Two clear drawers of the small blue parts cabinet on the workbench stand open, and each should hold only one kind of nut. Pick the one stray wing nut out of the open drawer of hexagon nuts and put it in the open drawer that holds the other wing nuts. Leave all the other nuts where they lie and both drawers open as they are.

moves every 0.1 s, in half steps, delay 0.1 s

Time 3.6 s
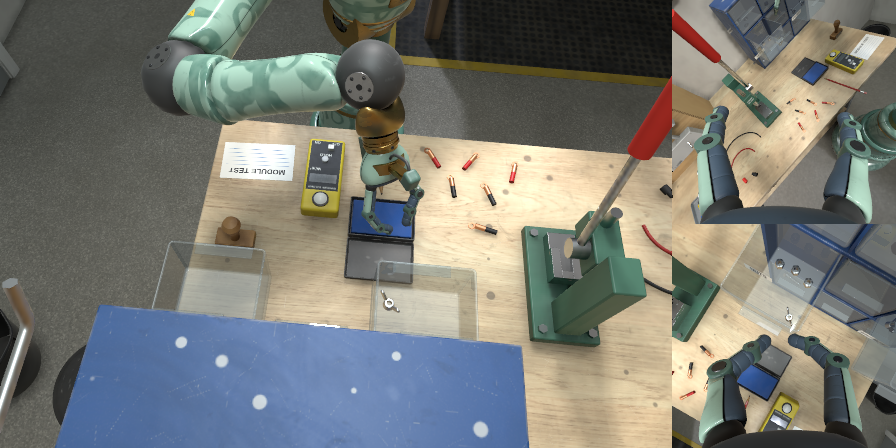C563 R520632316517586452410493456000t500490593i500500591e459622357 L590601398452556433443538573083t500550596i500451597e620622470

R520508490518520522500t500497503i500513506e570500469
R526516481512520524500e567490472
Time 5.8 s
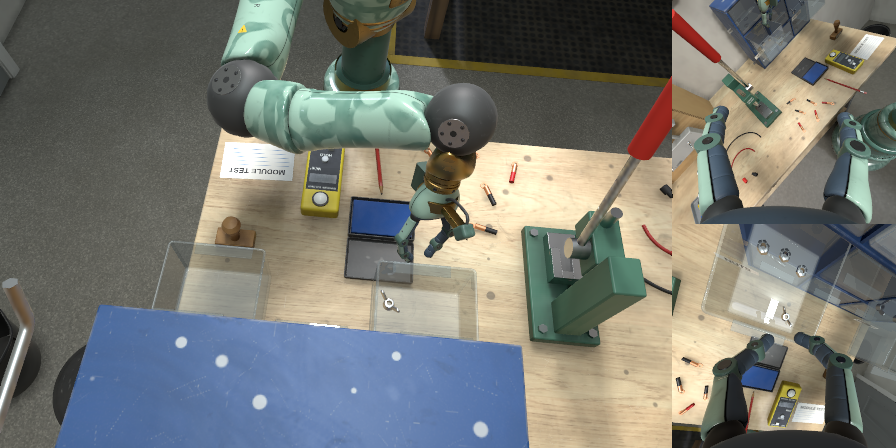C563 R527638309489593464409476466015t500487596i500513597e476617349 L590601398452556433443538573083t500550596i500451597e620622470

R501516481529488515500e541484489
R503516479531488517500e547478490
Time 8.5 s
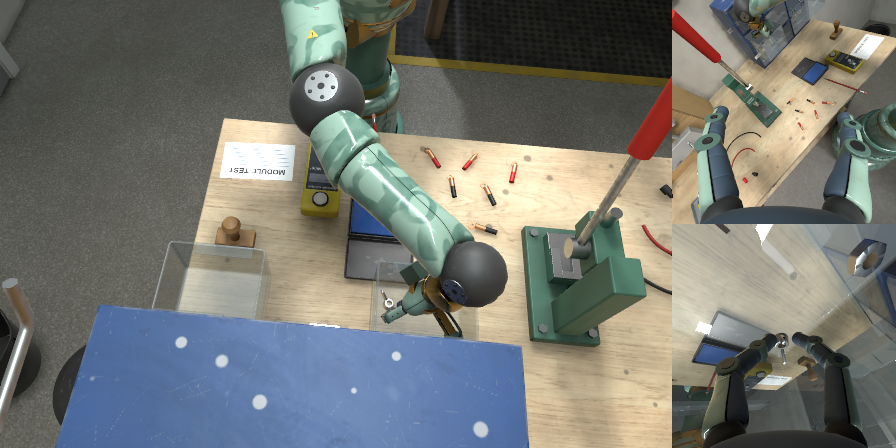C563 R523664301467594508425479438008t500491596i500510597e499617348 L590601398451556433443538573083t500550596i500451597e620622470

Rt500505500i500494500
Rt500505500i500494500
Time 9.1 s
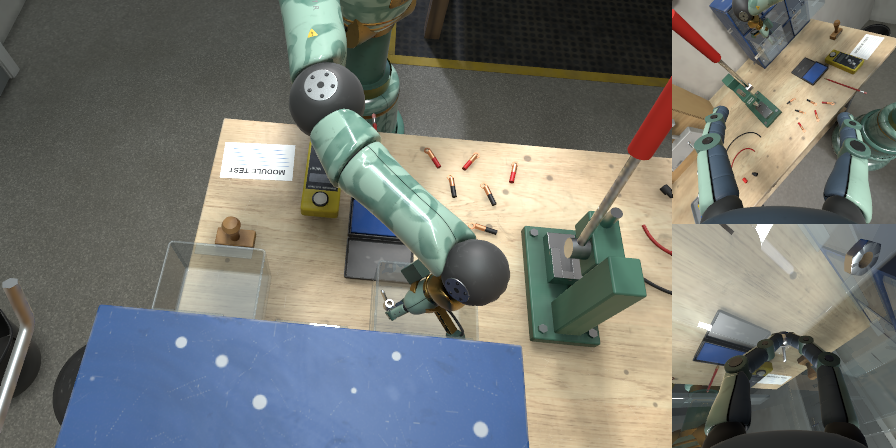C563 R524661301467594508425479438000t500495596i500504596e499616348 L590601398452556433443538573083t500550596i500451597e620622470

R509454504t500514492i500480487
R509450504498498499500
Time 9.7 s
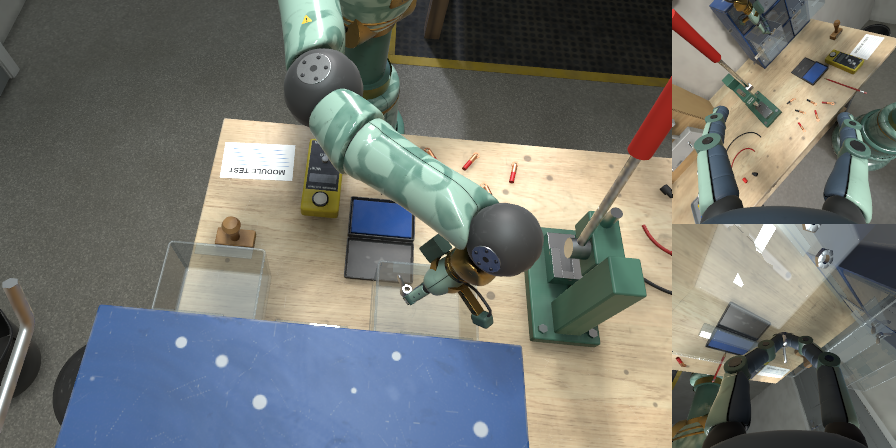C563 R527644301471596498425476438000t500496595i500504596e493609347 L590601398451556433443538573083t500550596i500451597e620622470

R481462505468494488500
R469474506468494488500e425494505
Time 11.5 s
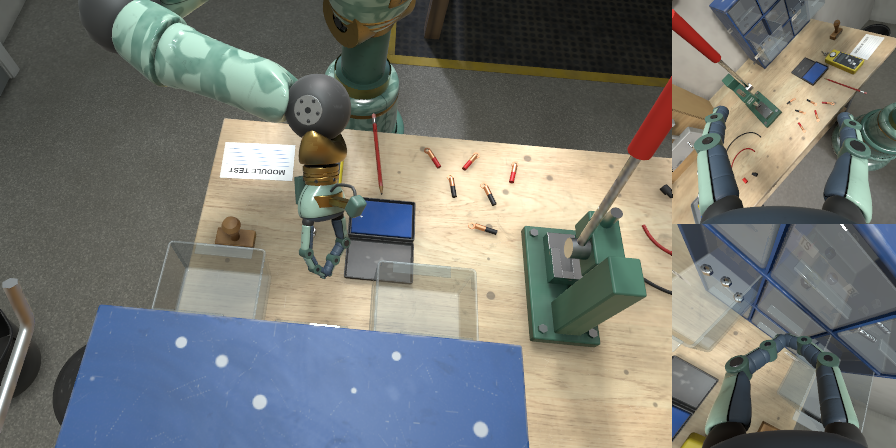C563 R500633302506567426422457455000t500497595i500503596e442603366 L590601398451556433443538573083t500550596i500451597e620622470

Rt500500499
R500502506502500499500i500498498
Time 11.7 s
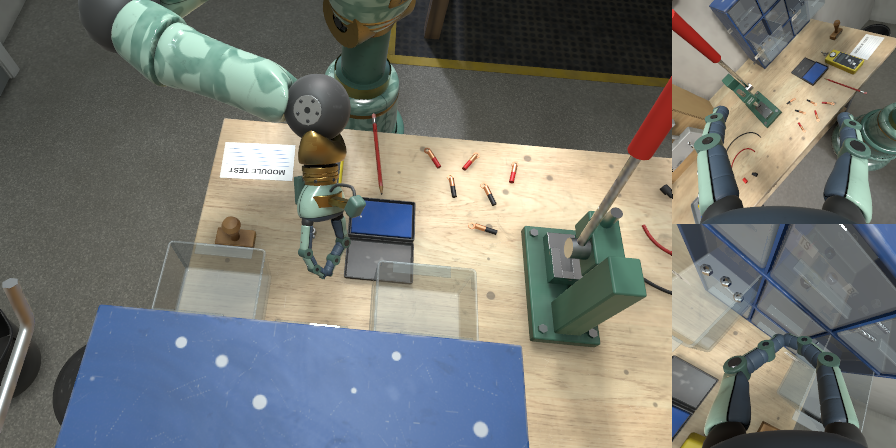C563 R499633302506567426422457455000t500495595i500503596e442603366 L590601398452556433443538573083t500550596i500451597e620622470

R497512519505504497500t500498500i500502500
R493526537511508493500t500493501i500508501
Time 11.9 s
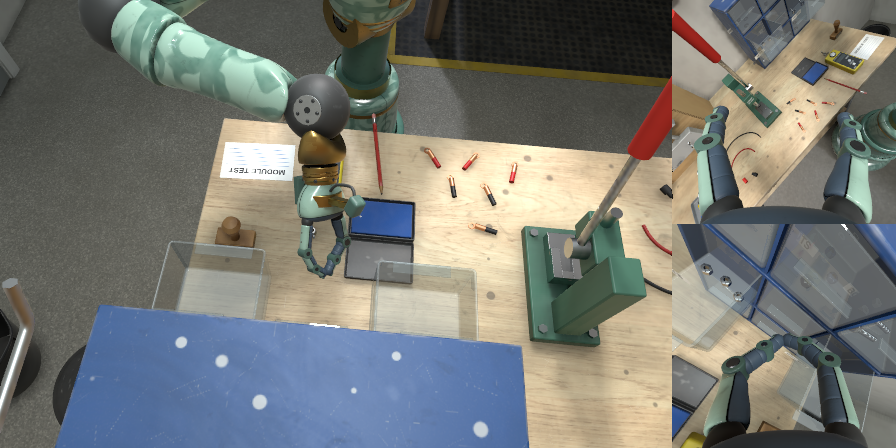C563 R499633303506568427421458455000t500495595i500504595e441603367 L590601398452556433443538573083t500550596i500451597e620622470

R488540555518512491500t500490502i500510502
R486552566522514488500t500492501
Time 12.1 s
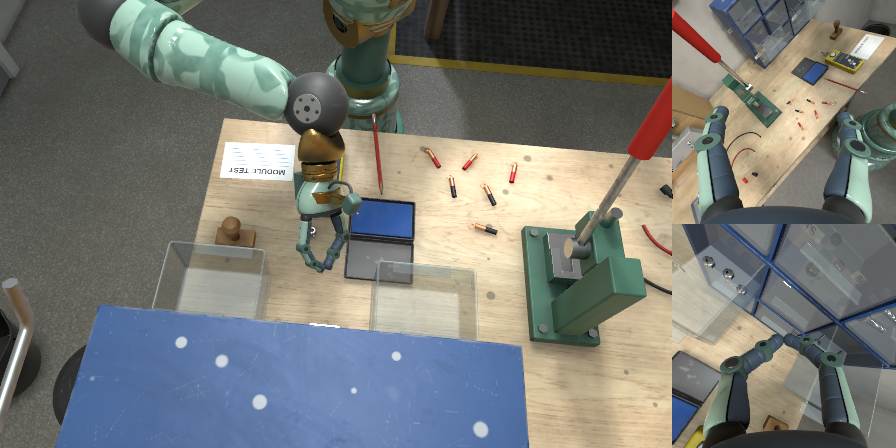C563 R498637307506571430419463456005t500491595i500507596e440602369 L590601398452556433443538573083t500550596i500451597e620622470

R486558572523514486500
R487560574523514486500t500499500i500502500
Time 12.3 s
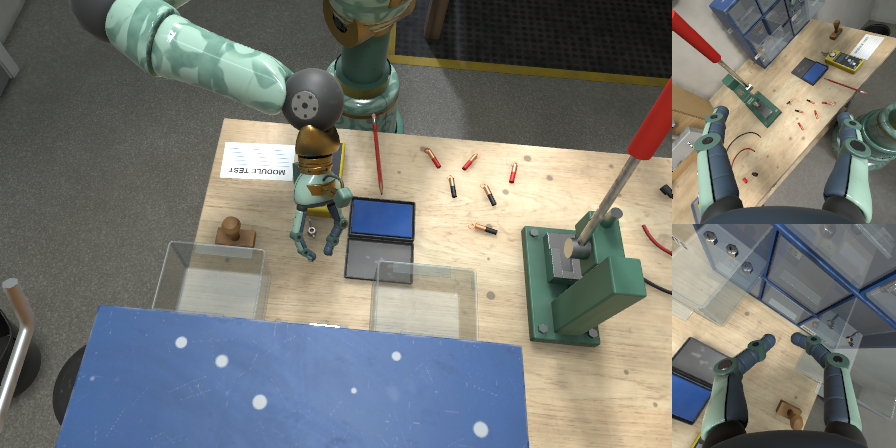C563 R497643315506576436415470457016t500486596i500513597e438601371 L590601398452556433443538573083t500550596i500451597e620622470

R487562574522514488500
R486562570520514489500t500501500
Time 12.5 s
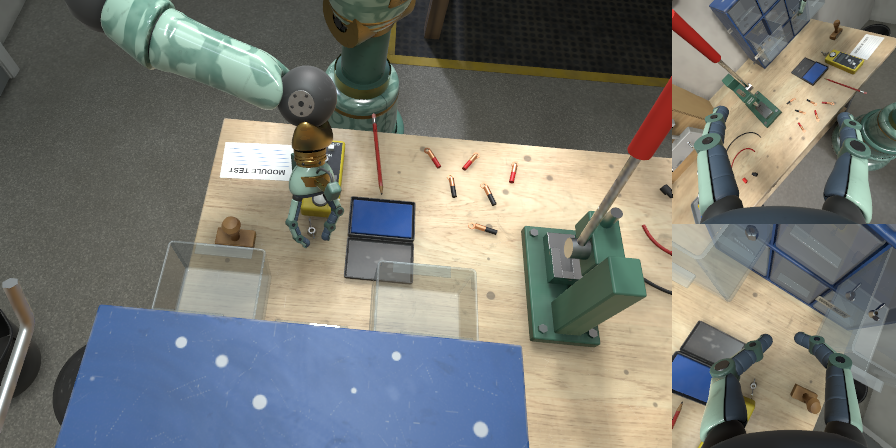C563 R496650323506581442411478460017t500485596i500514597e436600373 L590601398452556433443538573083t500550596i500451597e620622470

R487562568518512489500
R486562566516510492500
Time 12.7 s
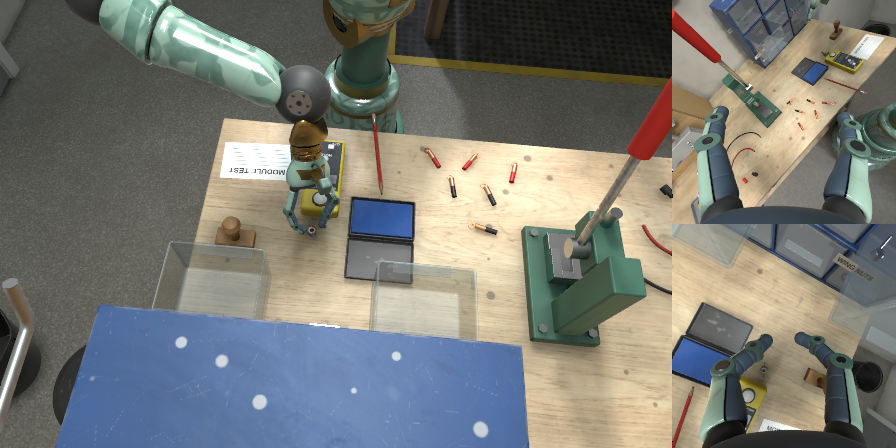C563 R494657330507585448408485463017t500486596i500514597e435599374 L590601398452556433443538573083t500550596i500451597e620622470

R488562563514508492500
R489556559513508493500
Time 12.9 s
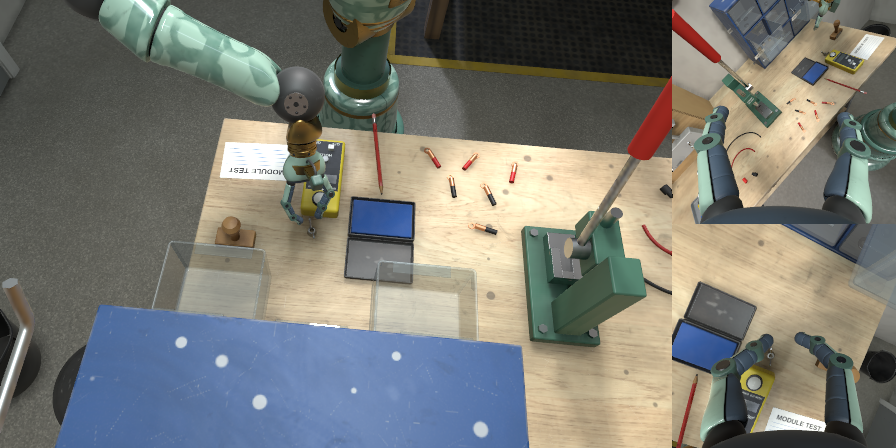C563 R493664337508588453407490465016t500486596i500514597e435599375 L590601398452556433443538573083t500550596i500451597e620622470

R491542546511506493500
R494528531507504496500
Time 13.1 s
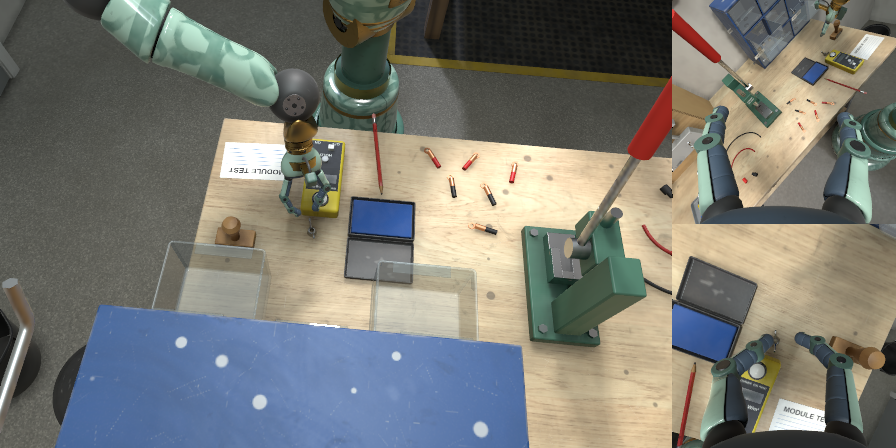C563 R492670343509590456405494468016t500486596i500514597e435599375 L590601398452556433443538573083t500550596i500451597e620622470

R496516518504502499500
R498506509502502499500
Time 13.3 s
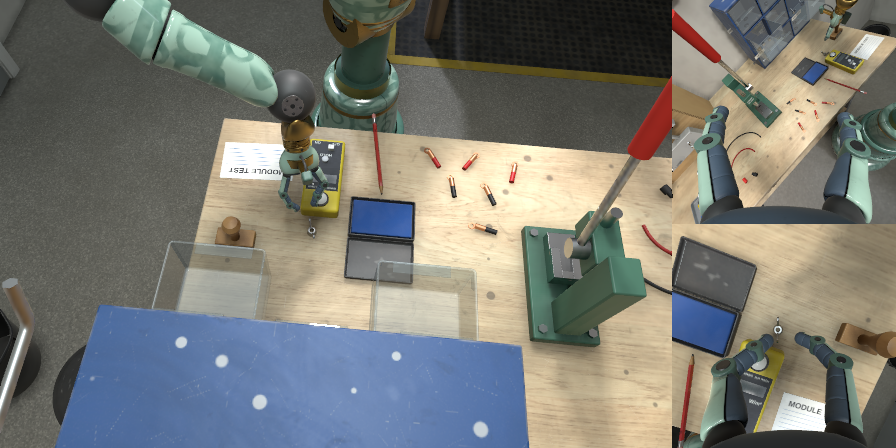C563 R491673346510590458405496469016t500486596i500514597e435600375 L590601398452556433443538573083t500550596i500451597e620622470

hold
hold
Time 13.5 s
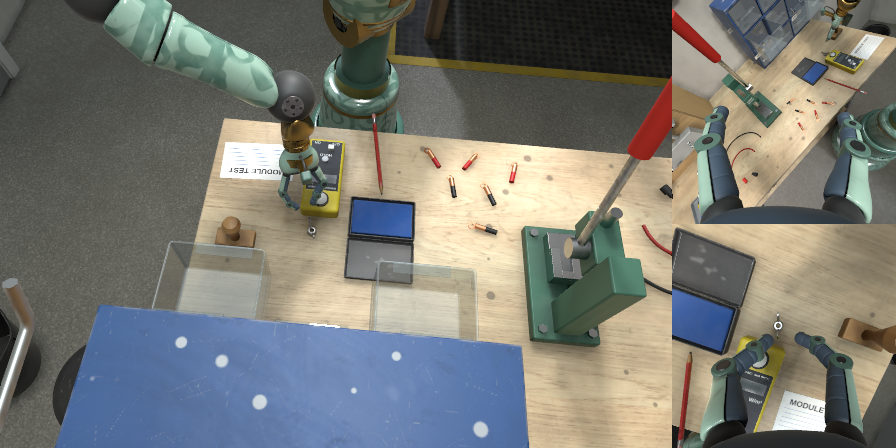C563 R491673346510591459405496470016t500486596i500514597e435600375 L590601398452556433443538573083t500550596i500451597e620622470

R499498502
hold
hold
R501500502
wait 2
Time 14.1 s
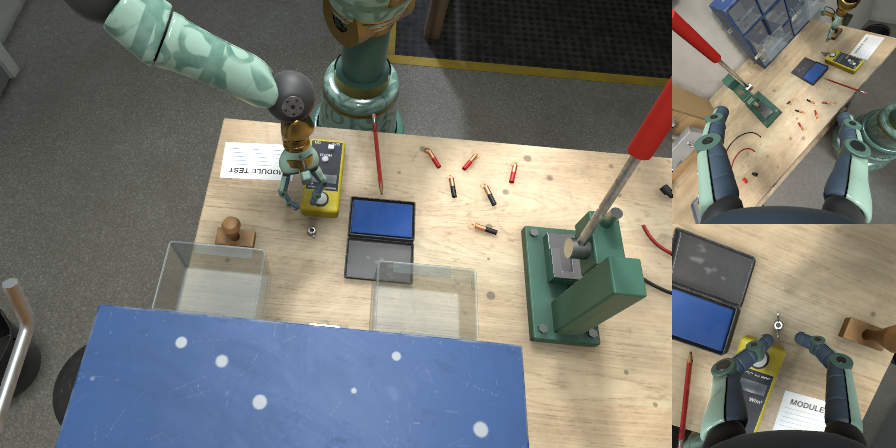C563 R491673346510591459405496469016t500486596i500514597e435600374 L590601398452556433443538573083t500550596i500451597e620622470

R503516495499504498500
R507534488501508496500
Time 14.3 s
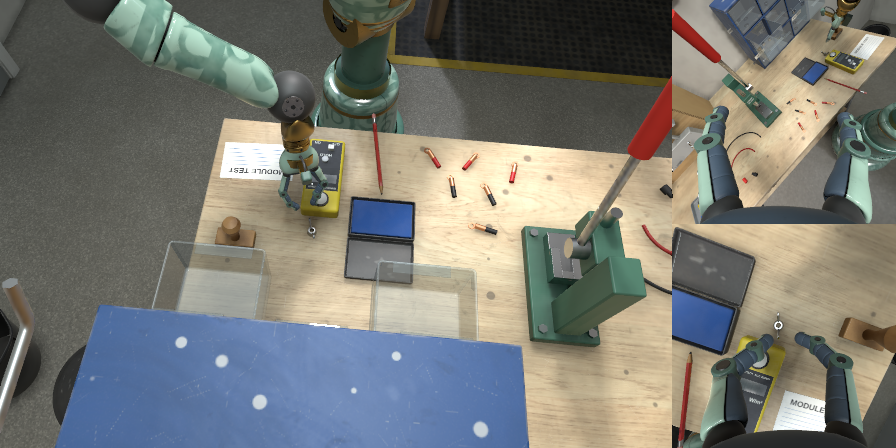C563 R492675346510591459404497471016t500486596i500514597e436601374 L590601399452556433443538573083t500550596i500451597e620622470

R510544485501508496500
R510546485501508496500
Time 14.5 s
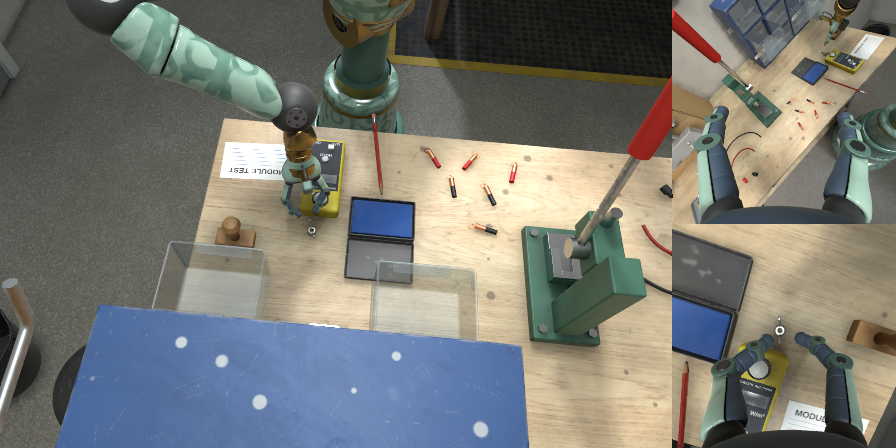C563 R493680344510591459404499474016t500486596i500514597e438604371 L590601398452556433443538573083t500550596i500451597e620622470

R508546490
R505540495
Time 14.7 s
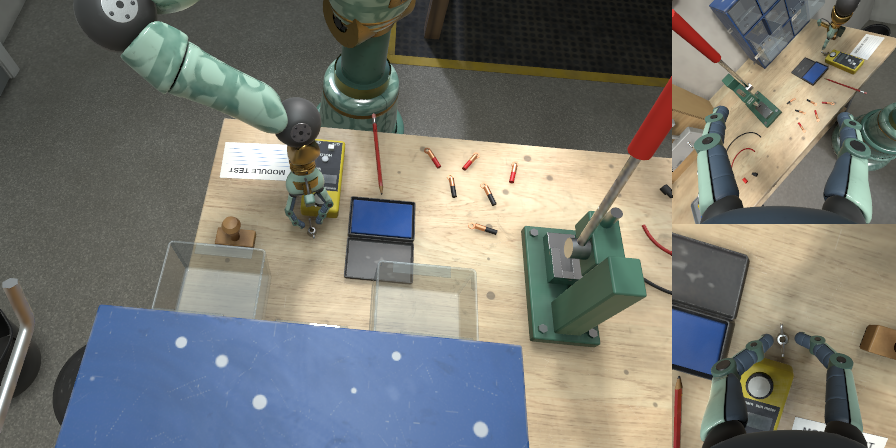C563 R494685342510591459403500476016t500486596i500514597e440607368 L590601398452556433443538573083t500550596i500451597e620622470

R503532497
R501524498
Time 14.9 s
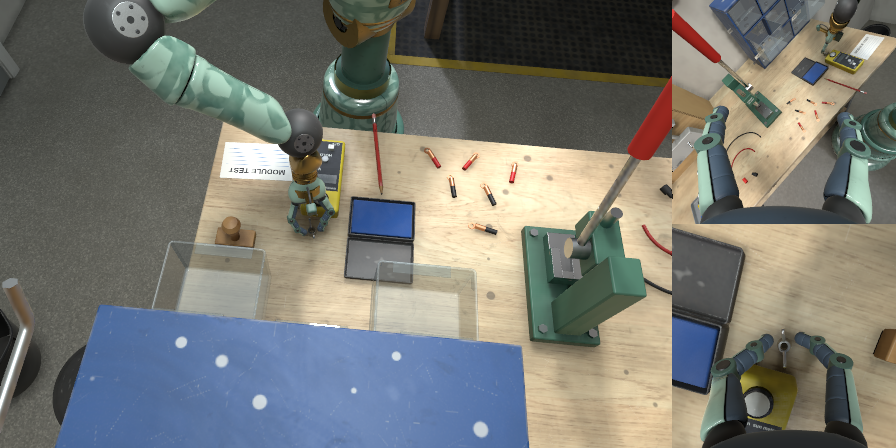C563 R494689342510591459403500476016t500486596i500514597e442609367 L590601398452556433443538573083t500550596i500451597e620622470

R502514499
R500504500
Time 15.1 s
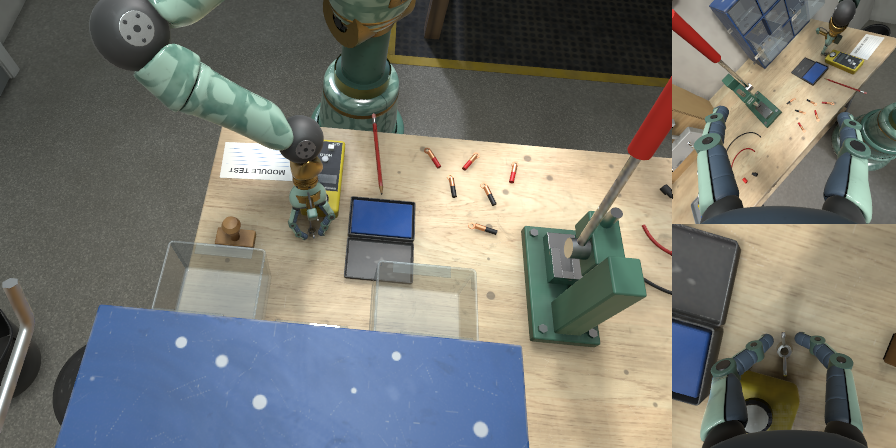C563 R494691341510591459403500476016t500486596i500514597e442610366 L590601398452556433443538573083t500550596i500451597e620622470

hold
hold
hold
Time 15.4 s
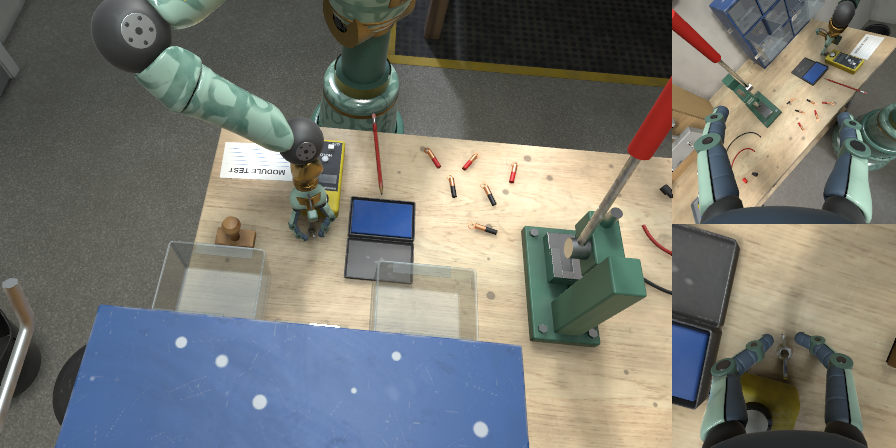C563 R494691341510591459403500476016t500486596i500514597e442610366 L590601398452556433443538573083t500550596i500451597e620622470

Rt500504500i500494500
hold
Rt500504501
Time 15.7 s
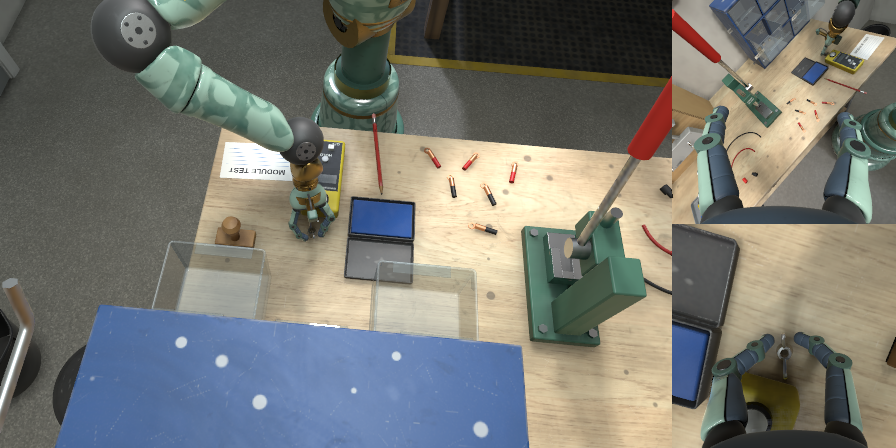C563 R494691341510591459403500476010t500489596i500510597e442610366 L590601398452556433443538573083t500550596i500451597e620622470

Rt500504500i500494499
Rt500505500i500494500
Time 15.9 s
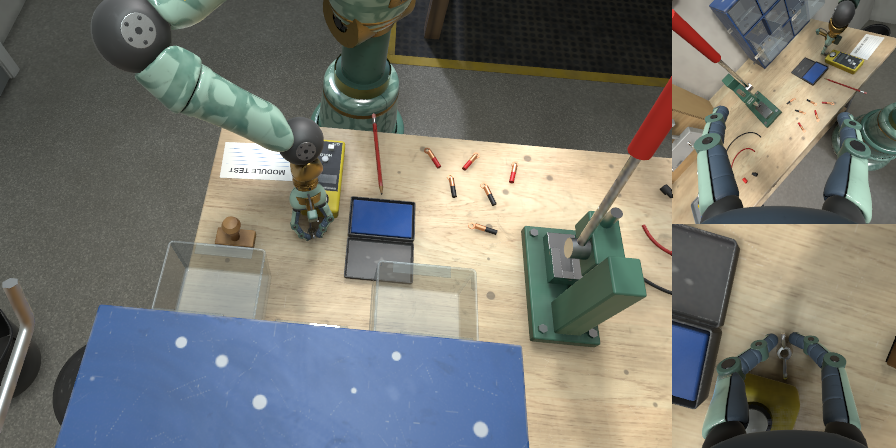C563 R494691341510591459403500476006t500491597i500508597e442610366 L590601398452556433443538573083t500550596i500451597e620622470

Rt500506500
Rt500505500i500495500
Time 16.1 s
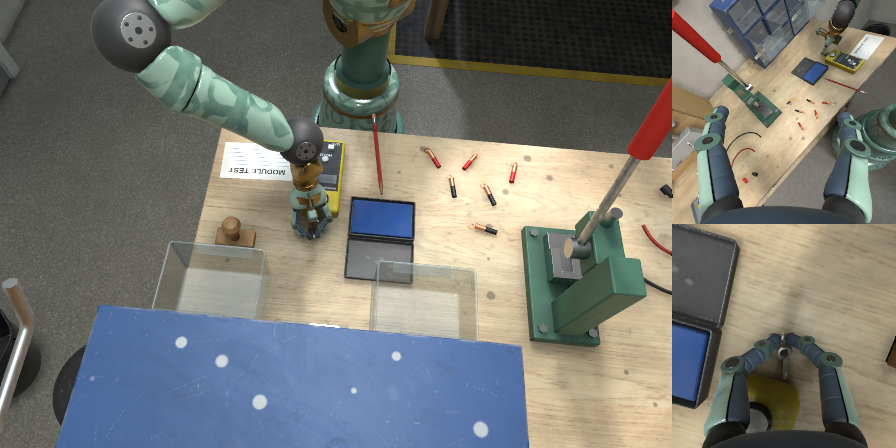C563 R494691341510591459403500476001t500493597i500505597e442610366 L590601398452556433443538573083t500550596i500451597e620622470

Rt500503498i500494497
Rt500508495i500485491
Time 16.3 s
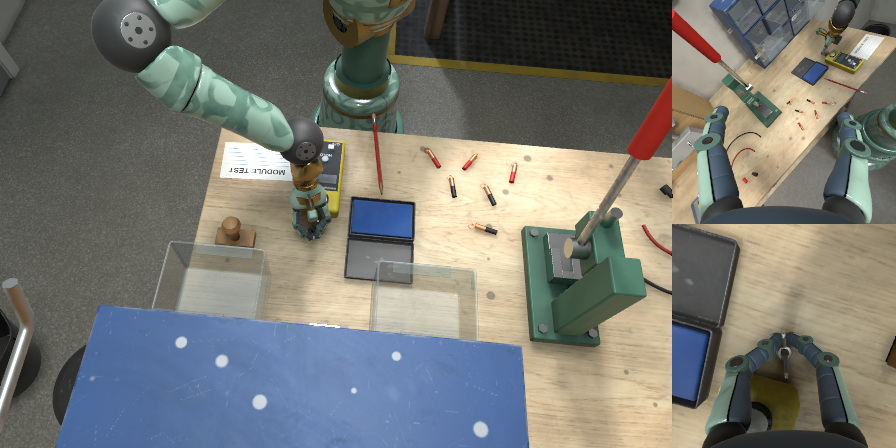C563 R494690341510591459403500476000t500494597i500505598e442610366 L590601398452556433443538573083t500550596i500451597e620622470

Rt500513491i500478485
R500490500t500515491
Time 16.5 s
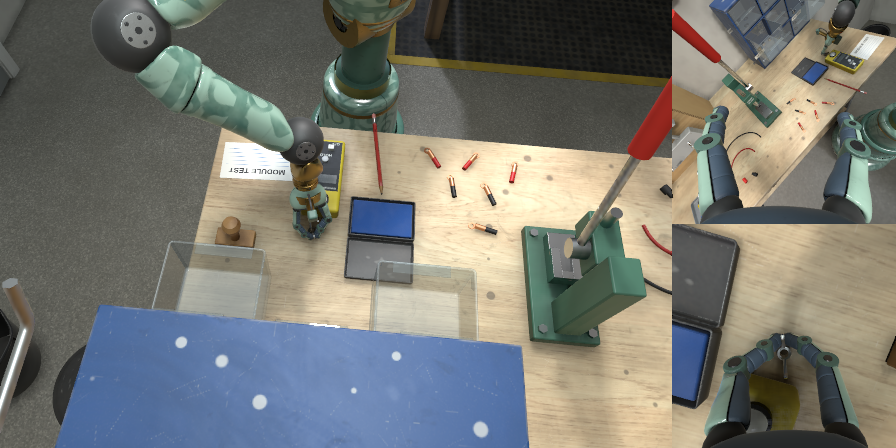C563 R494691341510591459403500476000t500494596i500503596e442610366 L590601398452556433443538573083t500550596i500451597e620622470

R499476498
R498462494500502500500t500514492
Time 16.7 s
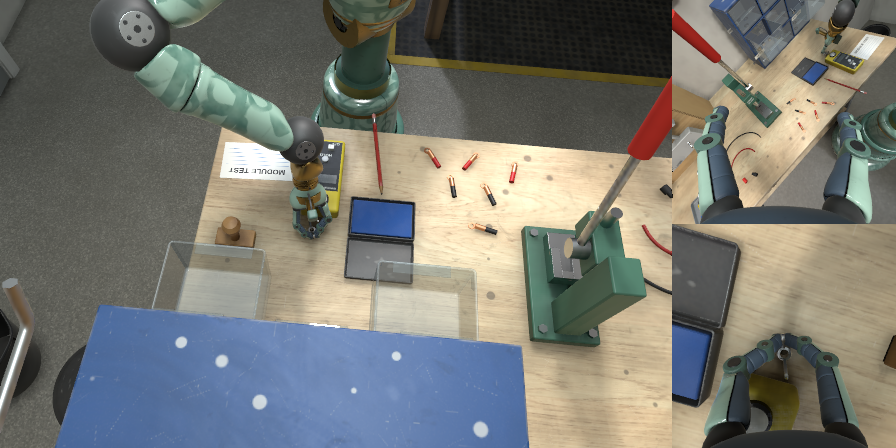C563 R494688341510591459403500476000t500495596i500503596e442609367 L590601398452556433443538573083t500550596i500451597e620622470

R499456488500506500500
R499454482498508501500
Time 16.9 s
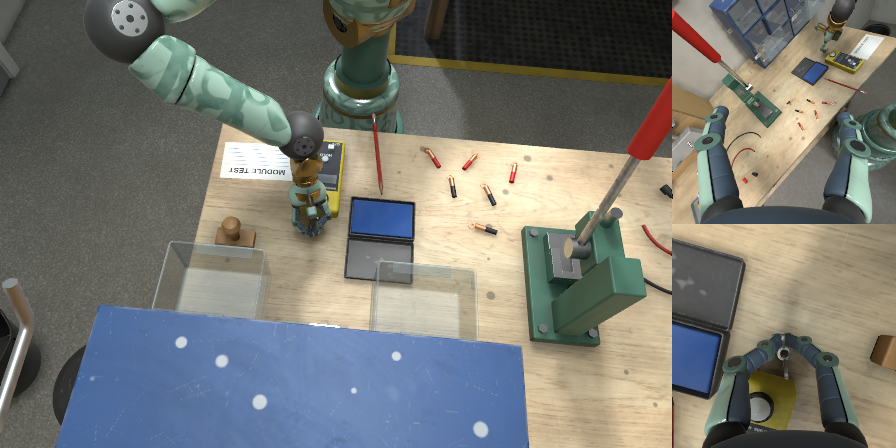C563 R494684339509591459403500478000t500495596i500503596e441607368 L590601398452556433443538573083t500550596i500451597e620622470

R499450473498508499500
R497442472496510499500
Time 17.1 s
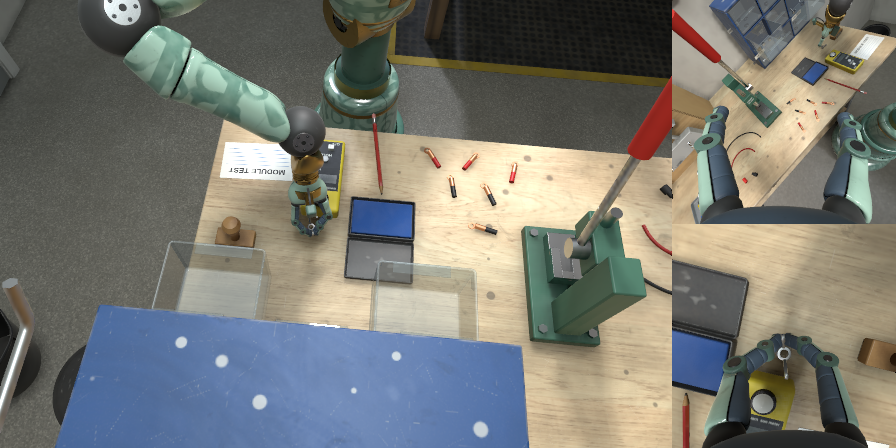C563 R494679336508590458402500481000t500495596i500503596e439605369 L590601398452556433443538573083t500550596i500451597e620622470

R494432470494514500500
R494426469489518499500
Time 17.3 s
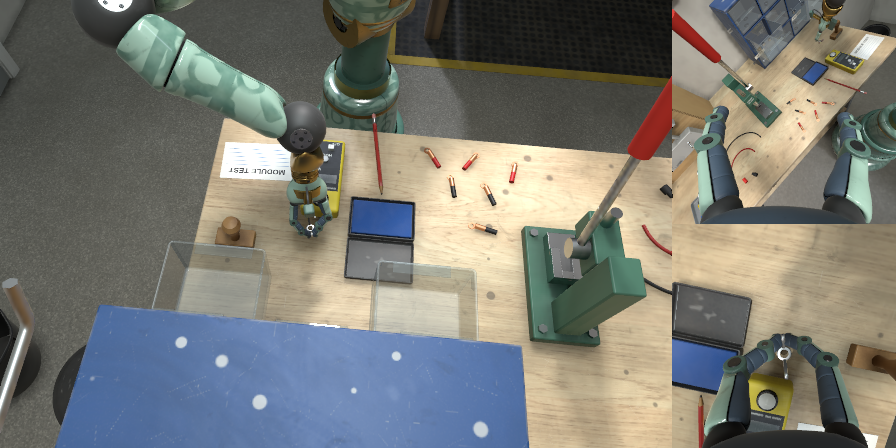C563 R494671333506589456401500486000t500495596i500503596e438603370 L590601398452556433443538573083t500550596i500451597e620622470

R489420468485518500500
R485414469482520501500
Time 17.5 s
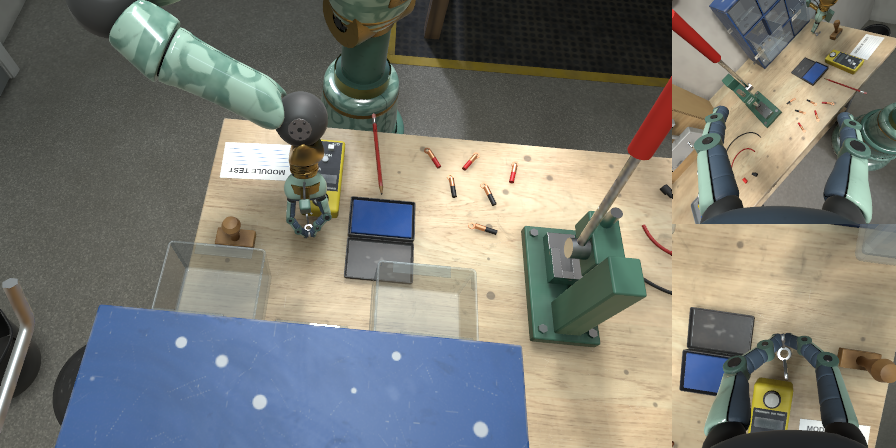C563 R493663329503587451400499492000t500495596i500503596e437601372 L590601398452556433443538573083t500550596i500451597e620622470

R485410469480522501500
R481410468478524502500
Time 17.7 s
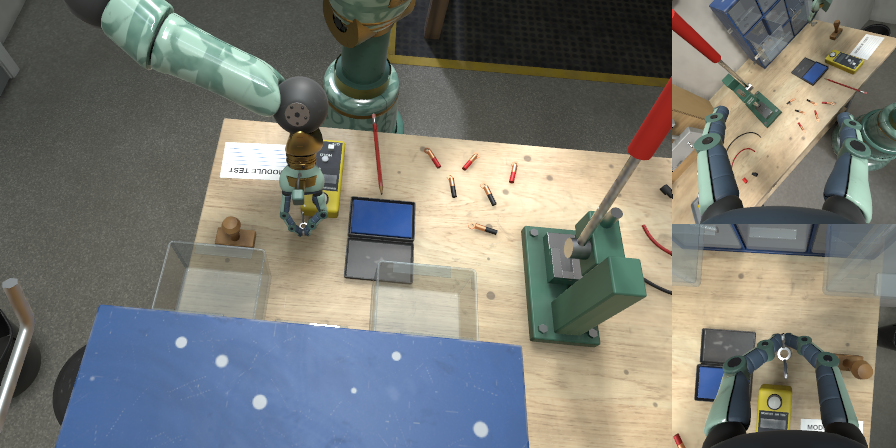C563 R491653325499583444400499501000t500495596i500503596e436599373 L590601398452556433443538573083t500550596i500451597e620622470

R474414465477528500500
R465424462482532501500
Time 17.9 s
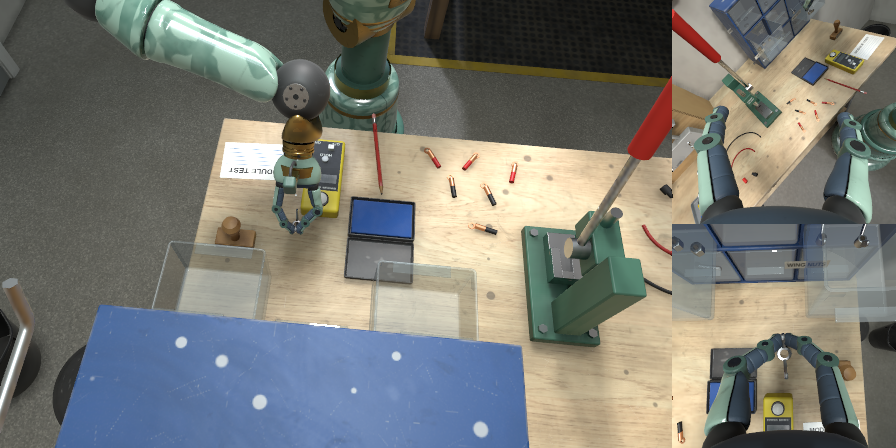C563 R488644321492578438401499511000t500495596i500503596e435598374 L590601398452556433443538573083t500550596i500451597e620622470

R458438457486534502500
R451458457492536500500
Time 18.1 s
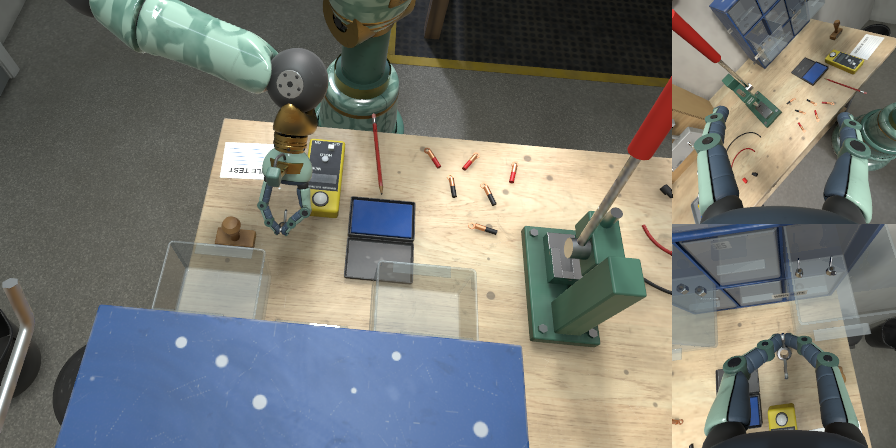C563 R483637316484575435403499524000t500495596i500503596e435598374 L590601398452556433443538573083t500550596i500451597e620622470

R447474456496536499500
R443486457498536501500
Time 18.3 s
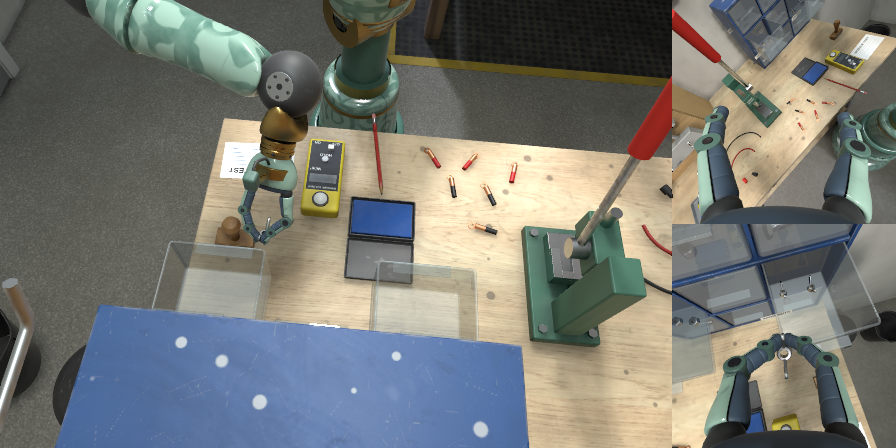C563 R478634311475574437407500537000t500495596i500503596e436598374 L590601398452556433443538573083t500550596i500451597e620622470

R443492457500538500500
R449496464502532499500
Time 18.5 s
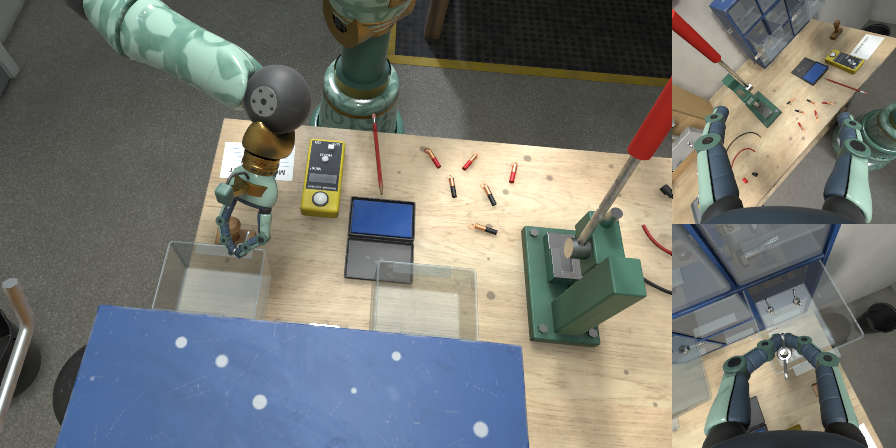C563 R471633306467574441413500550000t500495596i500503596e437599372 L590601398452556433443538573083t500550596i500451597e620622470

R462498475502524499500
R476498486500514500500
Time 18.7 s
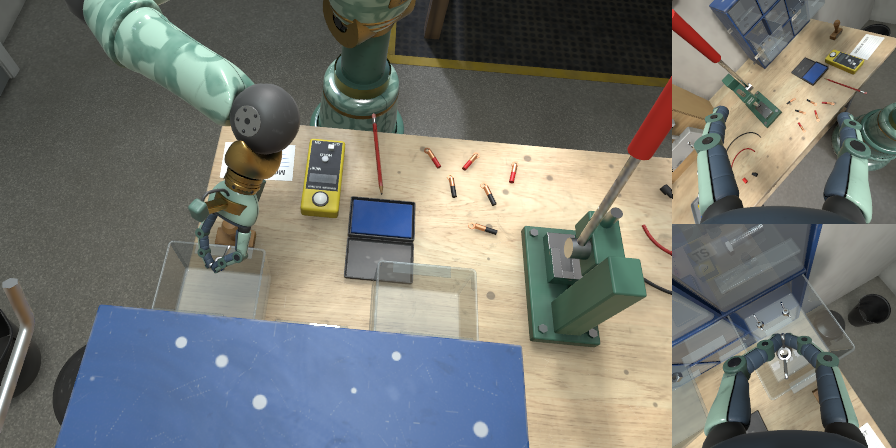C563 R467633303461574445418500558000t500495596i500503596e438600371 L590601398452556433443538573083t500550596i500451597e620622470

R488498495500508500500
hold
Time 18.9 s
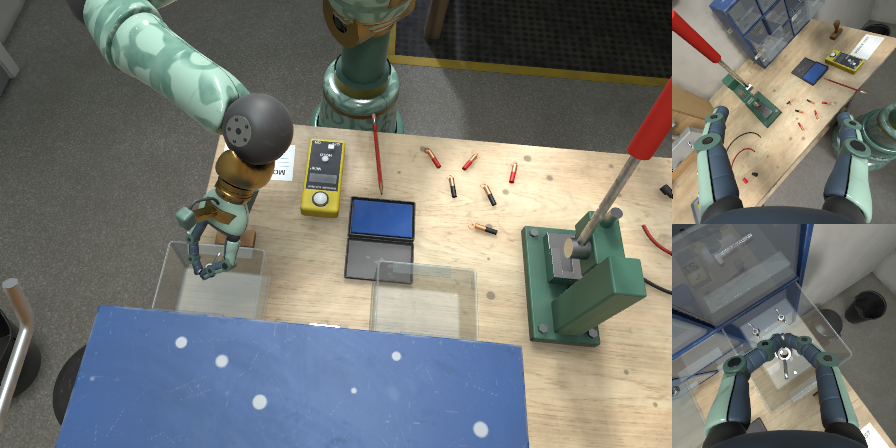C563 R465633302460574447420500560000t500495596i500503596e438600370 L590601398452556433443538573083t500550596i500451597e620622470

R501498502
hold
hold
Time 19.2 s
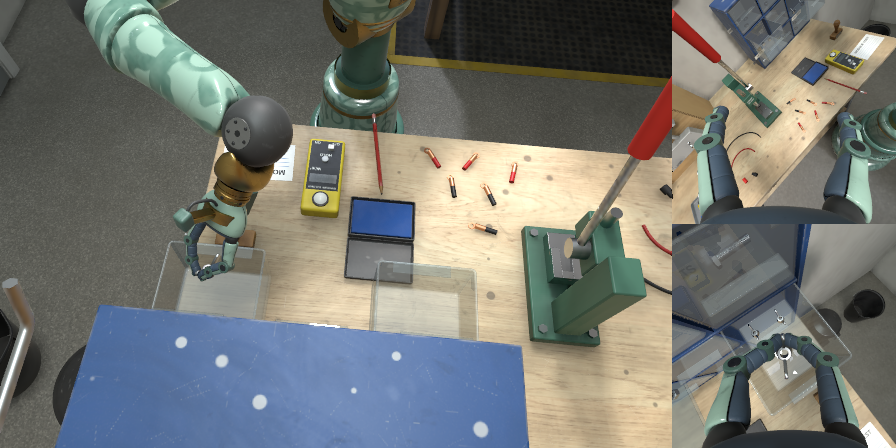C563 R465633302459574447420500560000t500495596i500503596e438600370 L590601398452556433443538573083t500550596i500451597e620622470

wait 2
R497510503503504497500
R494524500508508492500
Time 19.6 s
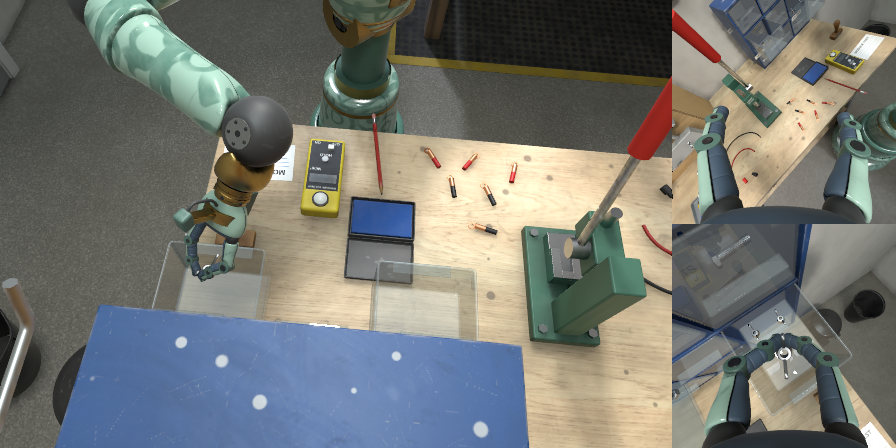C563 R465634302460575447420500561000t500495596i500503596e439600370 L590601398452556433443538573083t500550596i500451597e620622470

R493540496513512488500
R493552496517514485500
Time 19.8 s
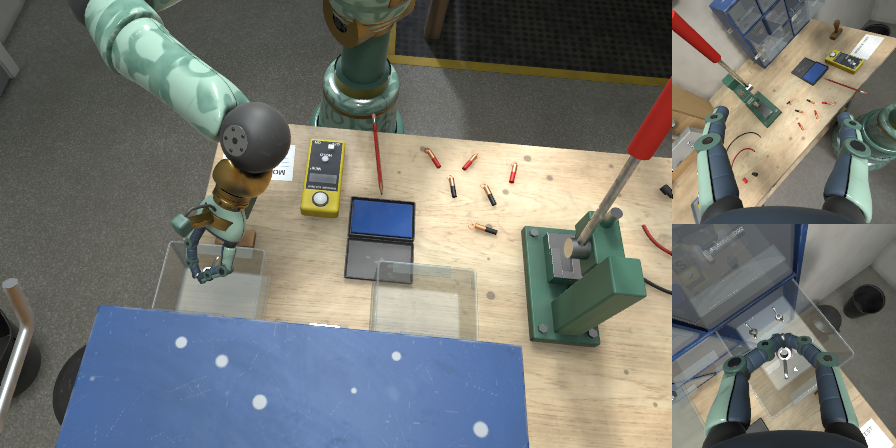C563 R465637302460578452423500564000t500495596i500503596e439601369 L590601398452556433443538573083t500550596i500451597e620622470

R490560494515514486500
R490562494511510489500
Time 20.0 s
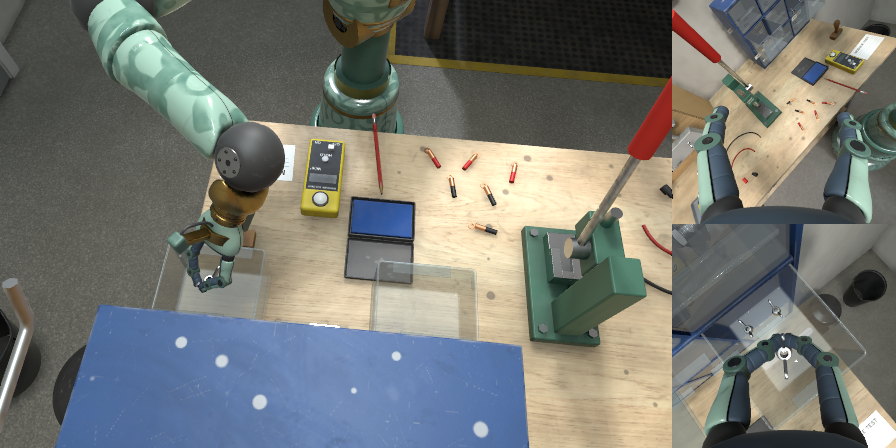C563 R464644301463583459426500568000t500495596i500503596e441603368 L590601398452556433443538573083t500550596i500451597e620622470

R488558495507506494500
R491552496503502497500
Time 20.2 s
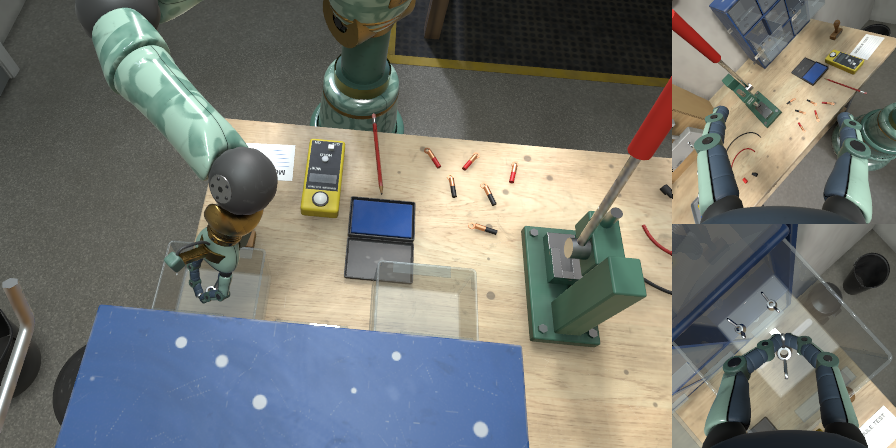C563 R463651300464586464429500570000t500495596i500503596e442604366 L590601398452556433443538573083t500550596i500451597e620622470

R493546498
R493538498
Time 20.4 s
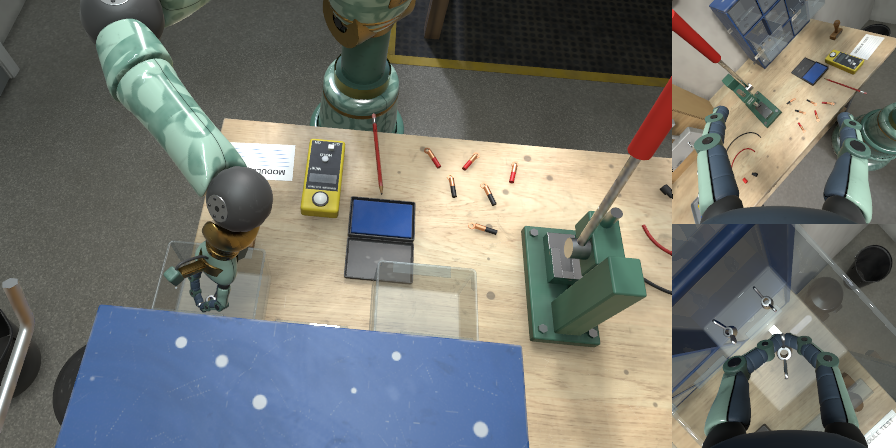C563 R462656299465587465429500571000t500495596i500503596e443605366 L590601398452556433443538573083t500550596i500451597e620622470

R495530497
R496522499
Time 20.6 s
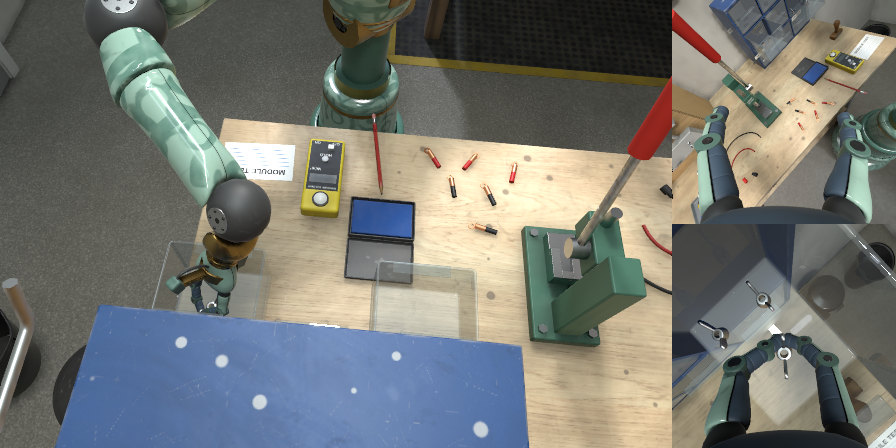C563 R461661299465587465429500570000t500495596i500503596e443606365 L590601398452556433443538573083t500550596i500451597e620622470

R496512501
R499502502
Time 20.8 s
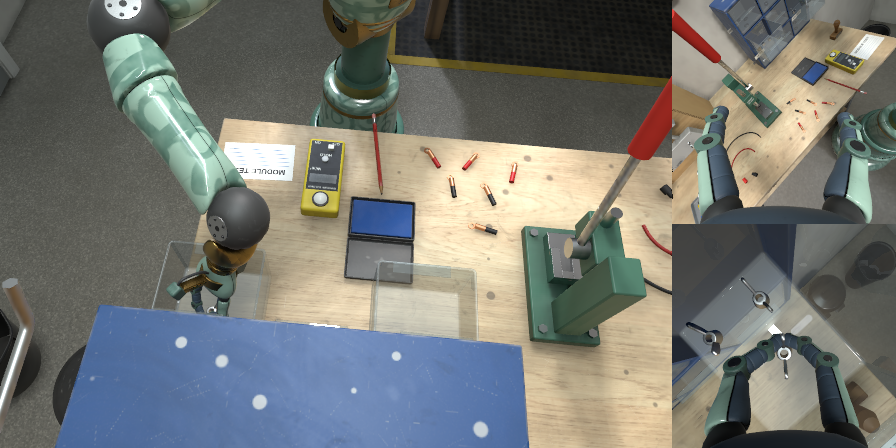C563 R461663298465587465429500570000t500495596i500503596e443607365 L590601398452556433443538573083t500550596i500451597e620622470

hold
R501498504
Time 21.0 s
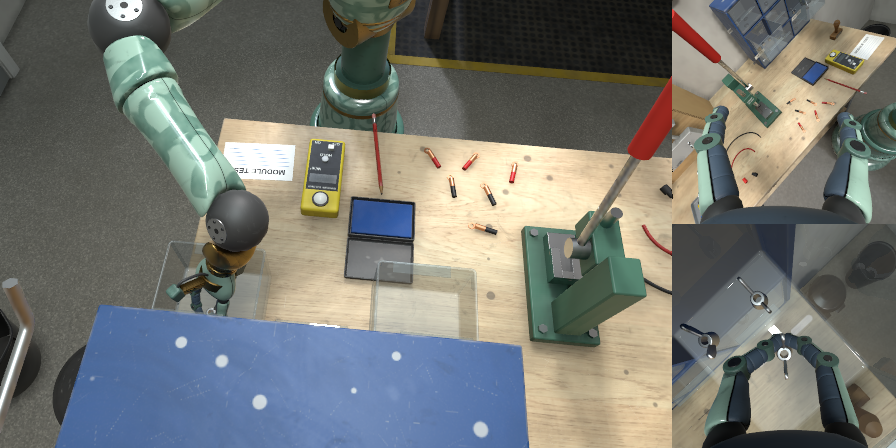C563 R460663298465587465429500570000t500495596i500503596e443607365 L590601398452556433443538573083t500550596i500451597e620622470

Rt500511495i500484491
Rt500504498i500494497
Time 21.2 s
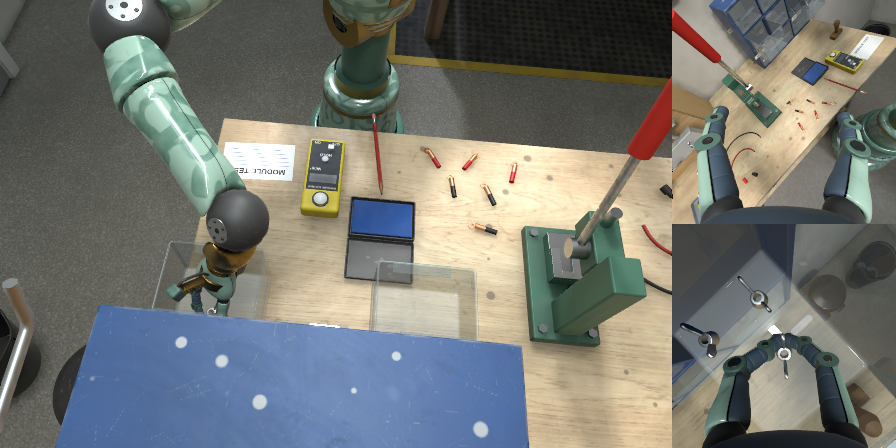C563 R461663298465587465429500570000t500495596i500503596e443607365 L590601398452556433443538573083t500550596i500451597e620622470

Rt500499500i500501500
Rt500497500i500503500
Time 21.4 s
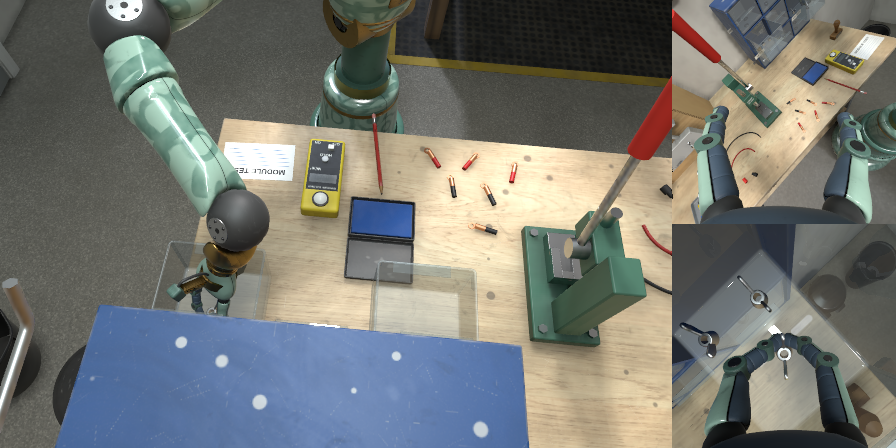C563 R461663298465587465429500570000t500494596i500504597e443607365 L590601398452556433443538573083t500550596i500451597e620622470

Rt500495500i500505500
Rt500489500i500512500
